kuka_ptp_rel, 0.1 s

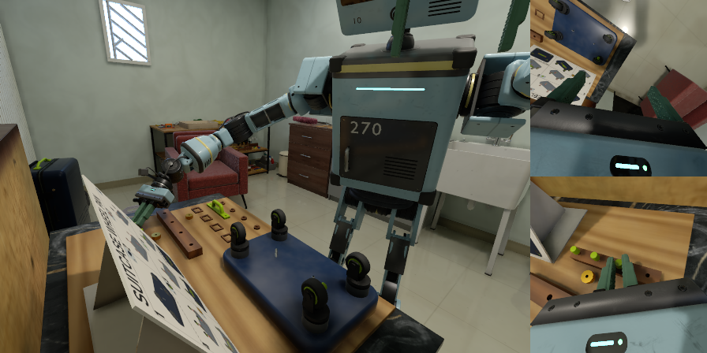R joints 47 61 -46 56 -48 24 -70, 575 -584 56, 80 17 -58, 21 -98 0, 12. L joints 130 22 -76 79 107 -115 63, 485 117 513, 0 0 -100, 0 100 0, 110. Torso joints 469. Base. Camera 927 125 439, -79 -53 -31, -56 83 3

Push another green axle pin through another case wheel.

R: PTP_REL {A1 0.46, A2 1.72, A3 -1.15, A4 2.23, A5 -0.56, A6 -0.71, A7 2.27}
R: GRIP(0.2)
L: PTP_REL {A1 0.00, A2 0.06, A3 0.02, A4 0.10, A5 0.03, A6 0.00, A7 0.05}
